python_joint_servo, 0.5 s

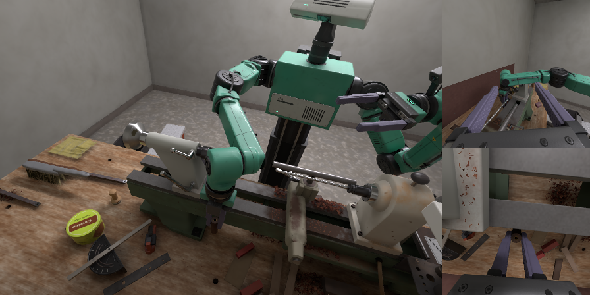R joints 95 13 -104 53 100 -82 31, 601 -120 134, 2 -3 -100, -15 99 -3, 20. L joints 17 39 20 129 -79 69 -12, 391 106 446, 52 -85 -7, -84 -52 17, 80. Torso joints 822. Camera 882 -10 660, -72 -28 -64, -41 91 7
right.servo_j([1.650, 0.222, -1.824, 0.926, 1.740, -1.428, 0.539])
right.gripper.move(0.020)
left.servo_j([0.295, 0.674, 0.353, 2.249, -1.381, 1.203, -0.203])
left.gripper.move(0.080)
torso.move(0.822)

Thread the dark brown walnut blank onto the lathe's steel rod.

right.servo_j([1.791, 0.175, -1.687, 0.801, 1.778, -1.666, 0.356])
right.gripper.move(0.011)
left.servo_j([0.297, 0.676, 0.352, 2.249, -1.382, 1.202, -0.201])
